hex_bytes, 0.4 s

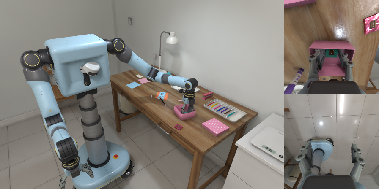R -303 735 479, -3 100 4, -82 0 -57, 104. L 297 728 976, -1 100 1, -94 0 -34, 38. Camera 755, -1 50 86, 100 1 0

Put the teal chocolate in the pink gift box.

8008008008008008000008007F88717FA7FA7FF7D1
